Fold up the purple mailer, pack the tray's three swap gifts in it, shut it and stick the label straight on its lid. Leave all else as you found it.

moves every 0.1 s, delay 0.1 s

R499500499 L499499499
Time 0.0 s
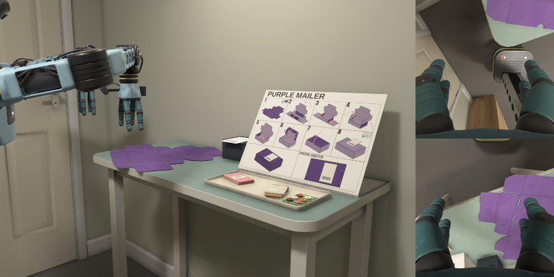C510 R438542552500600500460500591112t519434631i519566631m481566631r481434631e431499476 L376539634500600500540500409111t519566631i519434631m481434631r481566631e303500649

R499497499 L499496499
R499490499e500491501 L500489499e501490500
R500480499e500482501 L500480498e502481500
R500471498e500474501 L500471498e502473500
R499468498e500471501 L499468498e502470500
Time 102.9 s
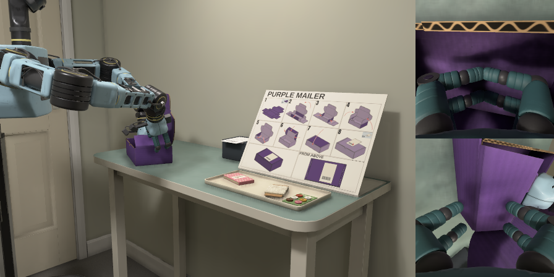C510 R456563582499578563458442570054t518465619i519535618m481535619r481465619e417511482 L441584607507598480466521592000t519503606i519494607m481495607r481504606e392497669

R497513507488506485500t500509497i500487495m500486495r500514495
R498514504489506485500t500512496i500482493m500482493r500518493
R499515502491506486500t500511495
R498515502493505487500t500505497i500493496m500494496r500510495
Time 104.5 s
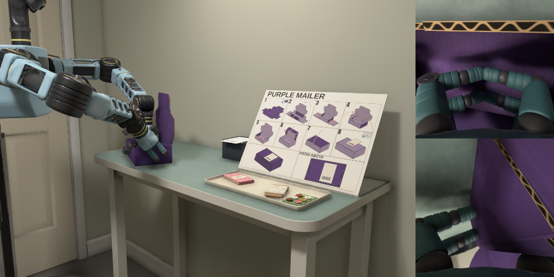C510 R457576583538573557446468578018t519484607i519518608m481511604r481484607e415515481 L441584607507598480466521592000t519503606i519494607m481495607r481504606e392497669

R499506496501498503500i500487492m500495497
R499507496499499506500t500503499i500487491m500494495r500509495e503493501
R499508497498499508500i500486490m500493494
R499508497497499508500t500504499m500492493
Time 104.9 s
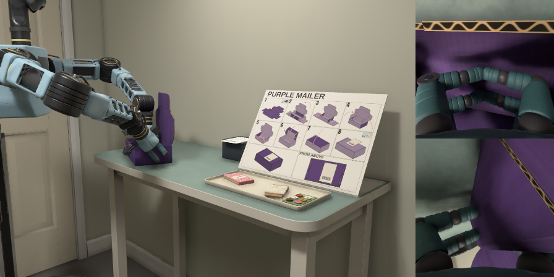C510 R457576583536572560445465576016t519485606i519517609m481511605r481486606e415514480 L441584607507598480466521592000t519503606i519494607m481495607r481504606e392497669

R499508497m500491492
R499508497t500504498i500486489r500509497
R499508497500500503500i500485488m500490491
Rt500504498m500489491
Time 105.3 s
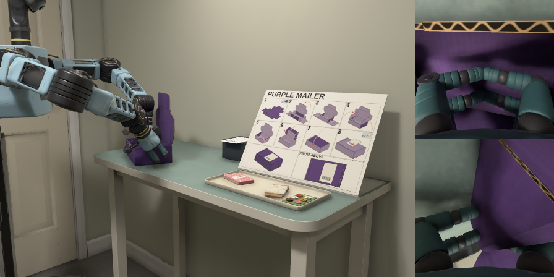C510 R457576583531575558446464576015t519486607i519516609m481512603r481486605e416512482 L441584607507598480466521592000t519503606i519494607m481495607r481504606e392497669

Rm500489490
Rt500507495i500485487m500491495r500511493
R499507498500499502500t500507494m500490494r500512492
Ri500484486
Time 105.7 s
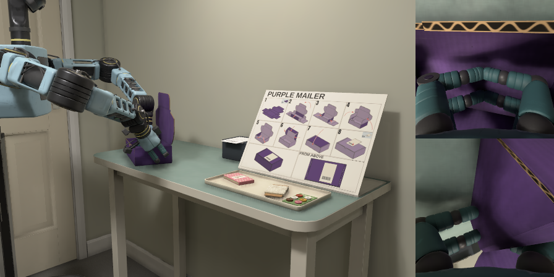C510 R457576582531576557447464577013t519486606i519515608m481512603r481487604e417512482 L441584607507598480466521592000t519503606i519494607m481495607r481504606e392497669

R499507498t500507494m500489493
Rm500488492r500512492
hold
hold
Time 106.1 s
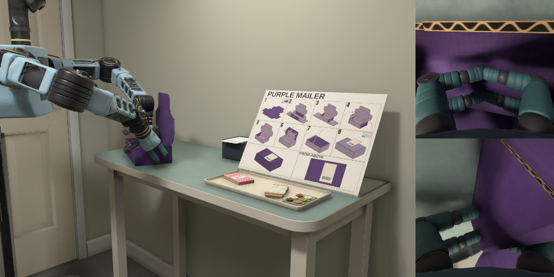C510 R457577582531576557447464577012t519487606i519514608m481512604r481488604e417512482 L441584607507598480466521592000t519503606i519494607m481495607r481504606e392497669

R499505498t500504497i500491493m500494496r500506496
R498505499t500499500i500501500m500501500r500499500
Rt500498500i500502500r500498500
Rt500499502i500497499m500501504r500498504
Rt500505498i500487492m500493499r500506500
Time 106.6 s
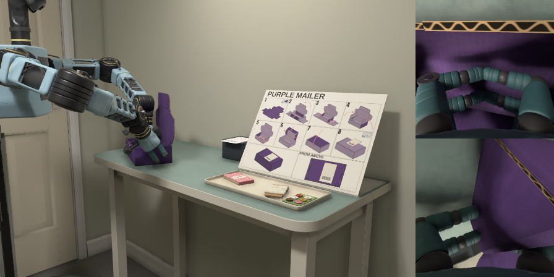C510 R456577582530576557447463576016t519485606i519517609m481514604r481486604e417512482 L441584607507598480466521592000t519503606i519494607m481495607r481504606e392497669

Rt500511494i500480485m500486492r500513493
Rt500512491i500480483m500484487r500516488
Rt500511492i500482485r500515489
Ri500484486
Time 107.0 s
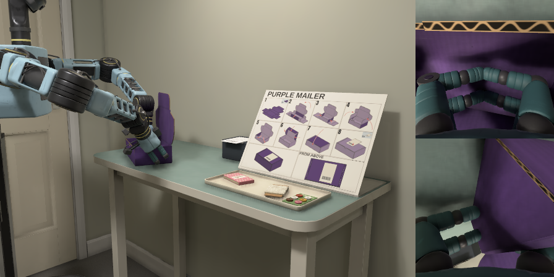C510 R456578582530576557447464577009t519487606i519512608m481511606r481488605e417512482 L441584607507598480466521592000t519503606i519494607m481495607r481504606e392497669

Rt500510493
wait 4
R499501500
hold
hold
R500502500503499498500t500508495i500487490m500488489r500512492
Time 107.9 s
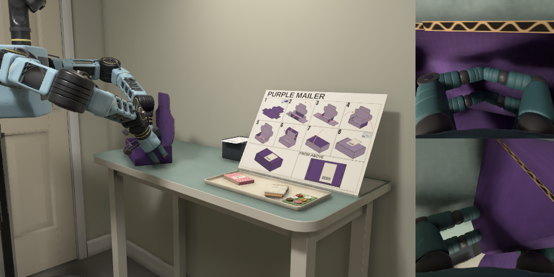C510 R456578582530577557447464577008t519487606i519512608m481511606r481488605e417512482 L441584607507598480466521592000t519503606i519494607m481495607r481504606e392497669

R500502501504499494500t500507496i500489492m500489490r500510493
R500504501504500492500t500506497i500490493m500490491r500509494
R501505501504500490500t500505498i500491494m500491492
R501507501505500489500i500492495r500508495
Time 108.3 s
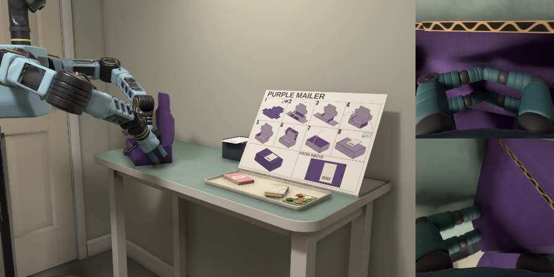C510 R457578582534574557446466577008t519487606i519512608m481511606r481488605e416513481 L441584607507598480466521592000t519503606i519494607m481495607r481504606e392497669

R501508501506499487500i500491493m500494495r500507496
R501509501507499486500t500504498
R501510501507499485500i500493494m500495496r500507496
Rr500507496
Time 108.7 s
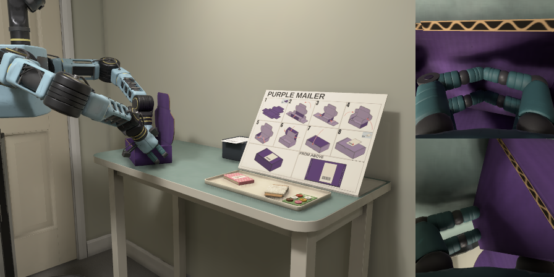C510 R457577582541571557443471577007t519487606i519510607m481510606r481487606e415515481 L441584607507598480466521592000t519503606i519494607m481495607r481504606e392497669

R501511500
Ri500494495
hold
hold
Rt500503499i500495496m500497497r500506497
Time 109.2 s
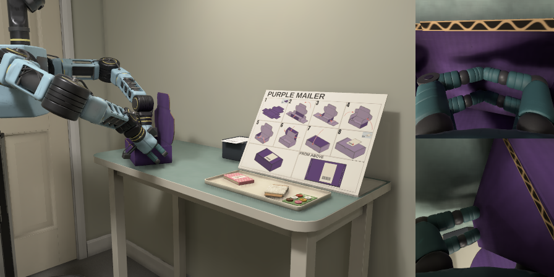C510 R457577582544569557442473577007t519488606i519510607m481510606r481487607e414516481 L441584607507598480466521592000t519503606i519494607m481495607r481504606e392498669

R500512500507499497500t500501500i500498499m500499499r500502499
R500512500506499499500t500499500i500501500m500501500r500499500
R500511500505499500500
R500509499504498503500t500497500i500503500m500503500r500497500
R501507499502498505500t500499500i500501500m500501500r500499501
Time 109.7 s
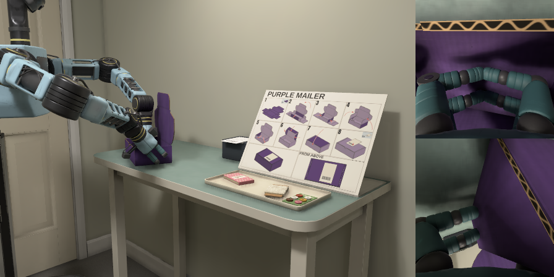C510 R456578583540571558444469577010t519485606i519511607m481512607r481485607e415516481 L441584607507598480466521592000t519503606i519494607m481495607r481504606e392497669

R501503499500498506500t500497500i500505500m500504500r500496501
R501499498498500507500t500495500i500508500m500507501r500494501
R501495498497501505500t500493501i500510500m500507501r500492501
R500492499494503503500t500494502i500512501m500508502e506491505
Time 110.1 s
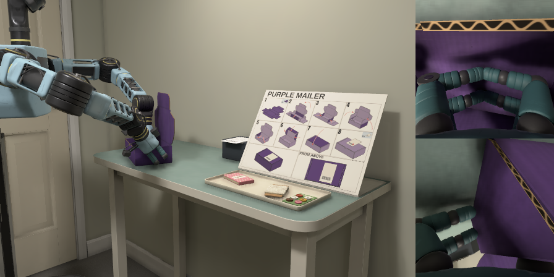C510 R456578582534576556447466578023t519480607i519518608m481517607r481480608e416513482 L441584607507598480466521592000t519503606i519494607m481495607r481504606e392497669

R498490499490505503500i500508501m500506501r500496501e510487510
R496490499486507505500i500503501m500505501e513488516
R497492499488506505500
hold
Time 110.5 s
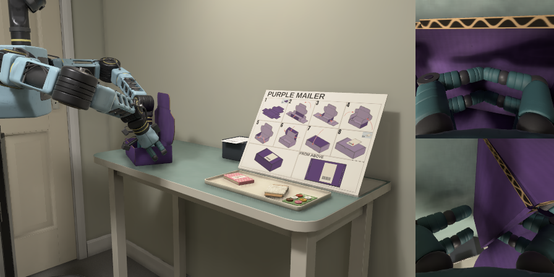C510 R456575581533583545453473584032t519476609i519525609m481523608r481476608e419510485 L441584607507598480466521592000t519503606i519494607m481495607r481504606e392497669

hold
hold
R500500500499500500500
hold
hold
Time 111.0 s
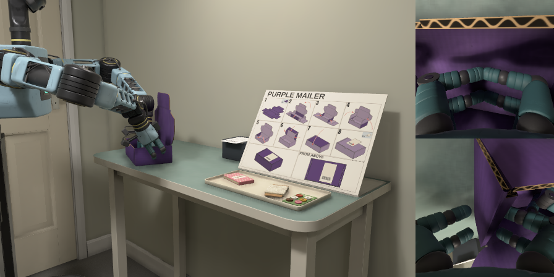C510 R455575581533585542455475586032t519476609i519525609m481524609r481476608e420509486 L441584607507598480466521592000t519503606i519494607m481495607r481504606e392497669

hold
hold
hold
R500501499
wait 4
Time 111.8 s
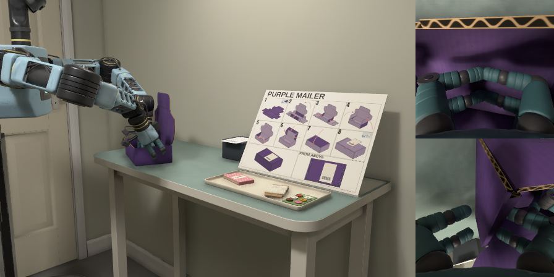C510 R456575581533585542454475586032t519476609i519525609m481524609r481476608e420509486 L441584607507598480466521592000t519503606i519494607m481495607r481504606e392497669

R499495500497499507500 L499501501500499500500
R497489500495500513500t500498501i500501501m500502501r500499501e504494504 L499495500500498500500i500518485e500494499
R494480498495506515500e506486507 L498485499t500494495i500512490m500511490r500490491e499487500
R490473496497514513500 L497472499t500504500i500501498m500500498r500501499e497484504
R488469492499520510500 L495459498t500511502i500492501m500491501r500510502e495480506
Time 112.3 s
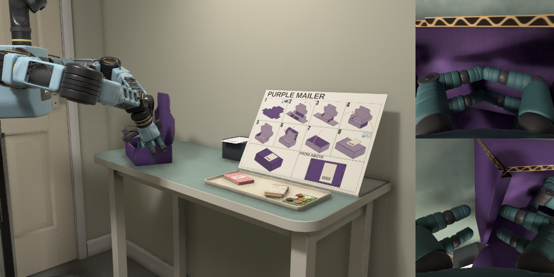C510 R455573580524589538458474587034t519475610i519525609m481525609r481476609e421507487 L441583607507598480465521591000t519504607i519494608m481495608r481504607e392496669

R489468488499524508500t500497503i500503503m500503503r500496503 L494451499500499500500t500508502i500493501m500493501r500507502e493476507
R493472483499525507500t500486514i500516518m500517518r500483518 L492449503498496502500t500512501i500484501m500484501r500516502
R496478477499526507500t500484519i500517520m500517520r500482520 L488452509495492504500t500511501i500487501m500487501
R499483472499526507500r500486516 L484462516492487506500
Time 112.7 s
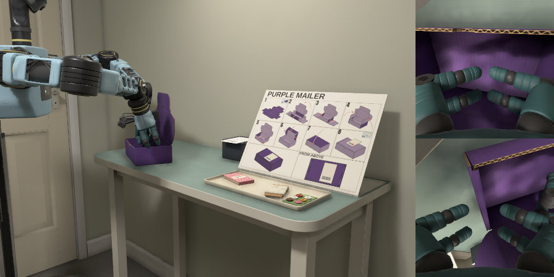C510 R452563577524592532482472594043t519471614i519529614m481529614r481471614e421503486 L440569607508598480464521591010t519514609i519487609m481487609r481513608e389488672

R502486467499526507500i500507507m500507507r500493507 L482472522490483508500
R503488465499525507500t500497503 L480482526489480509500t500502500
R504489463499525507500 L479487528489479510500
R504490463499526507500t500499501 L479490529489479510500e468504530
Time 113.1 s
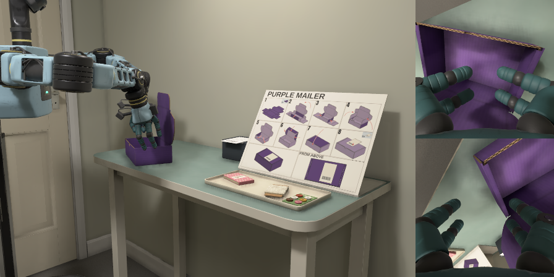C510 R453558566524594523514473595071t519457630i519543630m481544630r481456630e416500479 L434559613505595471445527579029t519523609i519477609m481477609r481523609e379486684

R505491463499526507500 L479491529488479510500e466503528
R506492464499526507500 L479491529488479510500e464505527
R507493465499526507500 L479492528488479510500
R507494467499526507500 L479492528488479510500
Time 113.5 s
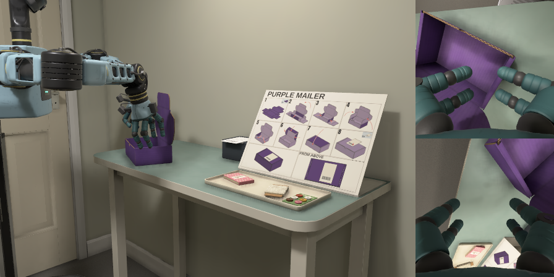C510 R454555555523596517539475588071t519456630i519544630m481544630r481456630e413499475 L428556621503592461428529563030t519523609i519477609m481477609r481523609e370487691

R508495468499526506500 L480494528489479510500
R510497468499525507500 L480495528489479510500
R511498469499525507500 L480496528489479510500
R512499470499525507500 L480497527488479510500
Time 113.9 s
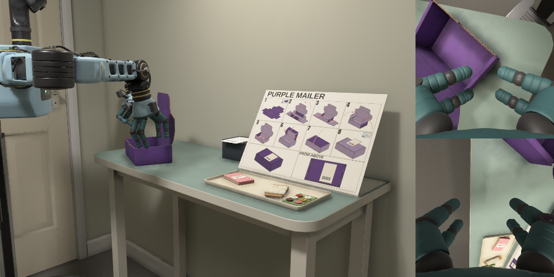C510 R457554545519598511564479574071t519456630i519544630m481544630r481456630e410499472 L422553629504587450413528541030t519523609i519477609m481477609r481523609e357490698

R512500471499526506500 L480498527488480510500
R513501473499526506500 L481499527488480510500
R514502473499526506500e501497500 L481499527489480509500
R515502473499526507500 L481499527489479509500
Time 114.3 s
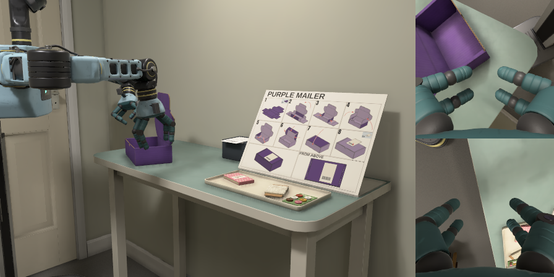C510 R462554534513599505585486550071t519456630i519544630m481544630r481456630e408499470 L416552639509579440403521513030t519523609i519477609m481477609r481523609e340495703

R515502473499525507500 L481500526489479509500
R515503474499525507500 L480500526488479510500
R515503474499525506500 L481500526489480510500
R515503474499525506500 L482500525489481509500
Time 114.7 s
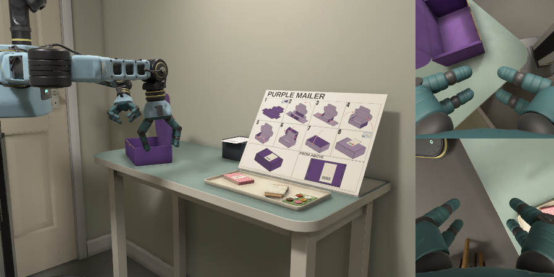C510 R466554527507600502596493528071t519456630i519544630m481544630r481456630e409498471 L411552646515573434401513491030t519523609i519477609m481477609r481523609e330497703

R514503475499524505500 L484500523490483508500
R510502482499518504500 L488500516493487506500
hold
hold
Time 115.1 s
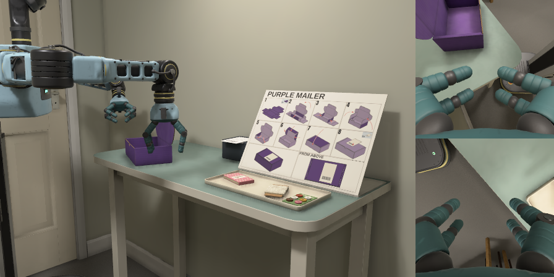C510 R471556519500600500600500501071t519456630i519544630m481544630r481456630e410499472 L406552654523567429405501470030t519523609i519477609m481477609r481523609e318500702

hold
hold
hold
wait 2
R499499499 L498499499
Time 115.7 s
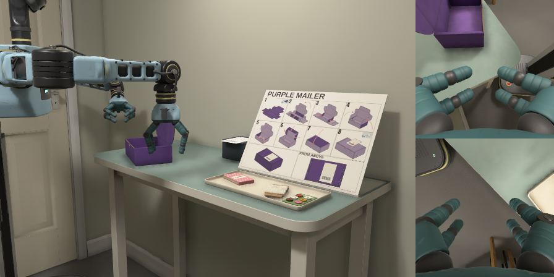C510 R471556518500600499600500499071t519456630i519544630m481544630r481456630e410499472 L405552654523567429405500469030t519523609i519477609m481477609r481523609e318500702

hold
hold
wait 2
B500497502
B501490509
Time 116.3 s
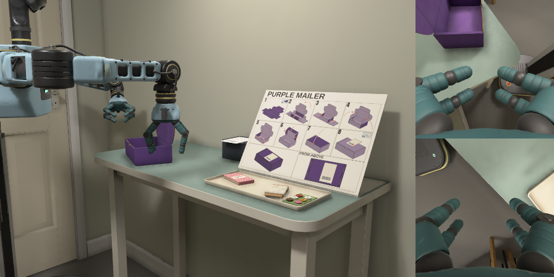C510 R471555518500600499600500499071t519456630i519544630m481544630r481456630e410499472 L405552654523567429405500469030t519523609i519477609m481477609r481523609e318500702

B502479519
B502468528
R500501496501500500500 L500499496 B503457537
B505448545
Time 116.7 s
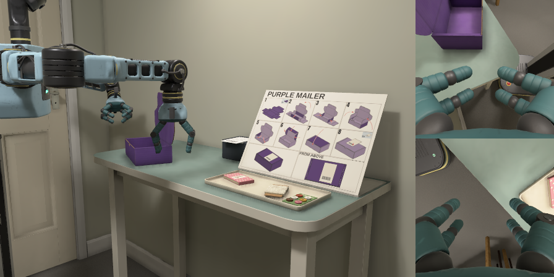C510 R477555518500600499600500505071t519456630i519544630m481544630r481456630e417499468 L403552650527567431407500463030t519523609i519477609m481477609r481523609e314500694

B506441551
B506437555
B507434558
B507433560
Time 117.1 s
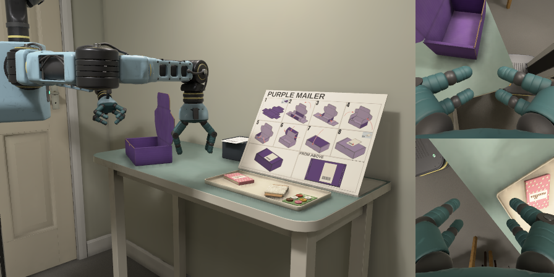C510 R495555517500600500598500522071t519456630i519544630m481544630r481456630e447499458 L400552634539567436415500448030t519523609i519477609m481477609r481523609e304500661

B507434559
B507437555
B506442551
B505448545
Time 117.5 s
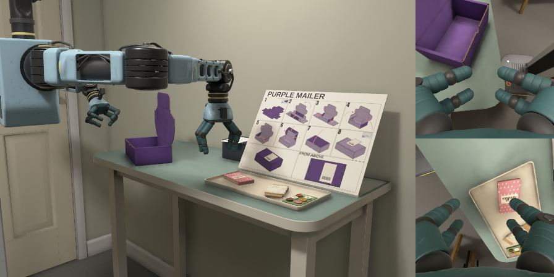C510 R510555520500600500593500536071t519456630i519544630m481544630r481456630e468499455 L399552622548567443423500436030t519523609i519477609m481477609r481523609e300500637

B504457538
B503467529
B501478519
B500490509
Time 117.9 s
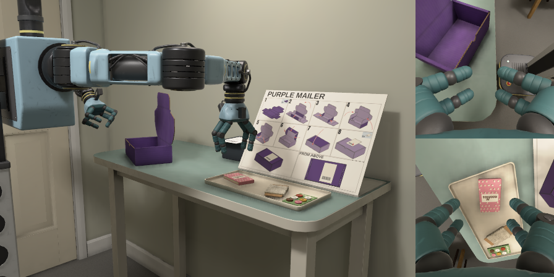C510 R522556523500600500589500546071t519456630i519544630m481544630r481456630e489499453 L400552612553567448431500428030t519523609i519477609m481477609r481523609e300500614

hold
hold
hold
hold
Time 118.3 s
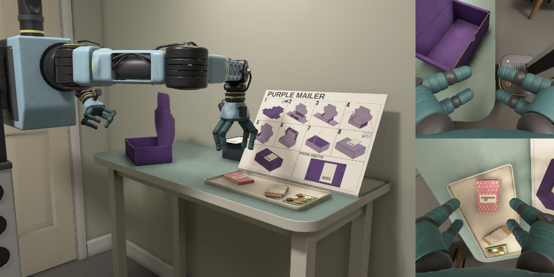C510 R521555524500600500589500546071t519456630i519544630m481544630r481456630e490498453 L399552612554567448431500428030t519523609i519477609m481477609r481523609e300500613

hold
hold
hold
hold
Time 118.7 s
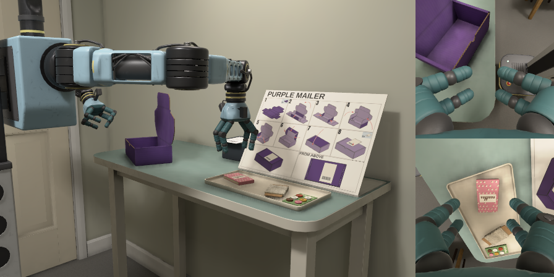C510 R521555523500600500589500546071t519456630i519544630m481544630r481456630e490499453 L399552612554567448431500428030t519523609i519477609m481477609r481523609e300500613

Rt500499500i500501500
Rt500495501i500505501m500505501r500495501
Rt500487502i500513502m500513502r500487502
Rt500481501i500519501m500519501r500481501
Rt500486500i500518500m500518500r500482500
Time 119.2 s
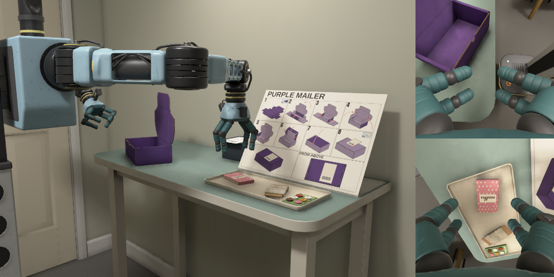C510 R521555523500600500589500546087t519448632i519551632m481551631r481449631e490499453 L399552612554567448431500428030t519523609i519477609m481477609r481523609e300500613

Rt500490499
Rt500495499
hold
hold
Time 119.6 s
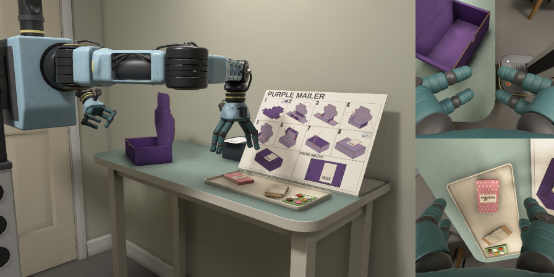C510 R521555523500600500589500546112t519434631i519566631m481566631r481434631e490499453 L399552612554567448431500428030t519523609i519477609m481477609r481523609e300500613

R500506499t500510500i500490500m500490500r500511500
R502513498t500512500i500488500m500487500r500513500
R503520498t500512500i500488500m500488500r500512500
R503524498500499500500t500511500i500489500m500489500r500511500
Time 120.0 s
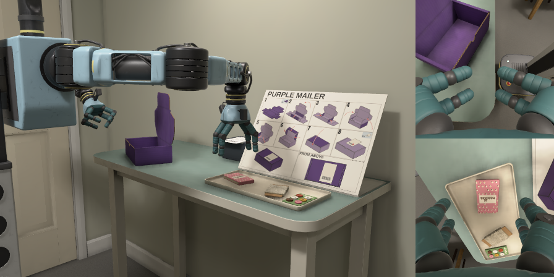C510 R522558523500600500589500546097t519444631i519557632m481557631r481444631e490499453 L399552612554567448431500428030t519523609i519477609m481477609r481523609e300500613

R503528498t500511500i500489500m500488500r500511500
R504529498t500501500i500498500m500497500r500503500
R504529497t500505500i500491500m500490500r500510500
R503527497501499500500i500496500m500496500r500504500
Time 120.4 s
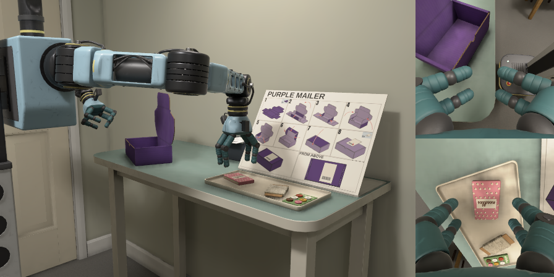C510 R523566523500600500588500547080t519452631i519548632m481547631r481453631e490501454 L399552612554567448431500428030t519523609i519477609m481477609r481523609e300500613

R502523498t500504500
R501519498t500502500i500497500m500497500r500504500
R500516499t500507500i500489500m500488500r500512500
R500513499t500501500i500499500m500501500r500499500
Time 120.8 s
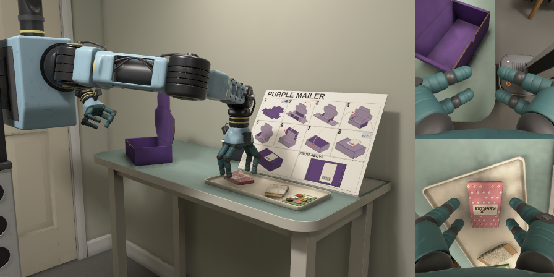C510 R524575522499600500588500547069t519457631i519542632m481541631r481460631e490504455 L399552612554567448431500428030t519523609i519477609m481477609r481523609e300500613

R499512499t500499500m500503500
R499509499
R499506500
hold
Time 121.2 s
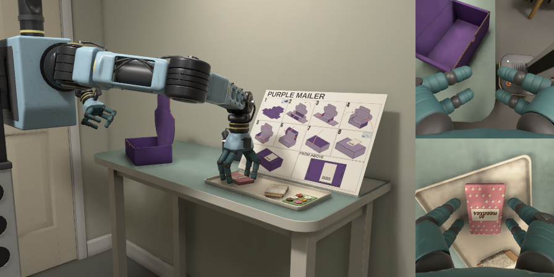C510 R524578522500600500588500547069t519457631i519542632m481543631r481457631e490505456 L399552612554567448431500428030t519523609i519477609m481477609r481523609e300500613

hold
hold
Rt500511500i500489500m500489500r500512500
hold
Rt500511500i500489500m500489500
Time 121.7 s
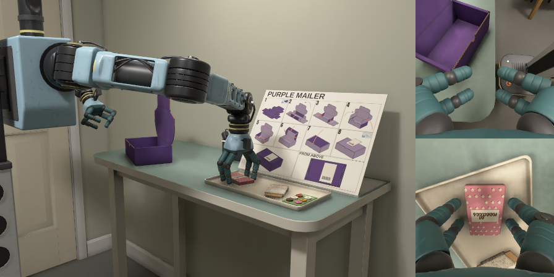C510 R524578522500600500588500547057t519464632i519537632m481538632r481462631e490505456 L399552612554567448431500428030t519523609i519477609m481477609r481523609e300500613

Rt500501499i500499499m500498499r500502499
Rt500505499i500491499m500491499r500508499
Rt500511498i500483497m500484497r500516497
Rt500514497i500478495m500479496r500521496
Rm500481496
Rm500481496r500519496
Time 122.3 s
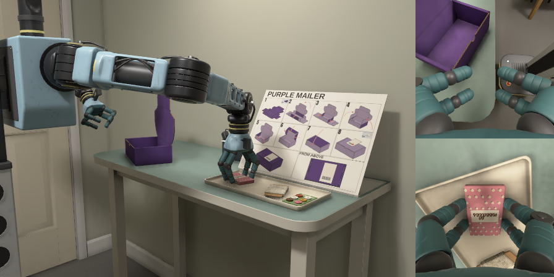C510 R524578522500600500588500547050t519468631i519533631m481533631r481467631e490505456 L399552612554567448431500428030t519523609i519477609m481477609r481523609e300500613

Rt500512498
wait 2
R500499499
R500495499
R500485499
R499473499
R499460499
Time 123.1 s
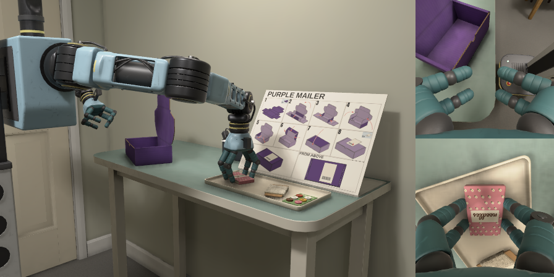C510 R524577522500600500588500547050t519468631i519533631m481533631r481467631e490505456 L399552612554567448431500428030t519523609i519477609m481477609r481523609e300500613

R497451500500499500500e500483495
R491447503499497500500
R481447509499493500500
R467456516499487500500
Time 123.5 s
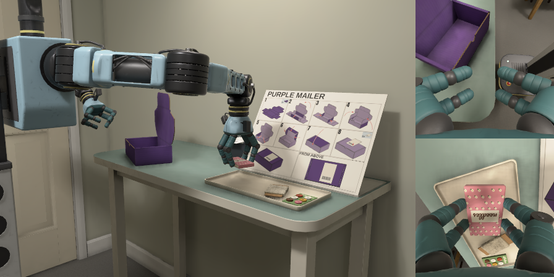C510 R523561523500600501587500549050t519468631i519533631m481533631r481467631e490500454 L399552612554567448431500428030t519523609i519477609m481477609r481523609e300500613

R455468522500482500500
R446481527500478500500
R441490529500477501500
R439495530500476501500
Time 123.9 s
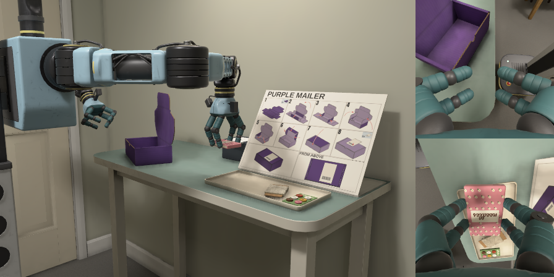C510 R509551530501600501576499565050t519468631i519533631m481533631r481467631e490498456 L399552612554567448431500428030t519523609i519477609m481477609r481523609e300500613

R438497530500475501500e506498525
R438498530500475501500e506498530
R437498530500475501500e505497534
R438498530500475501500
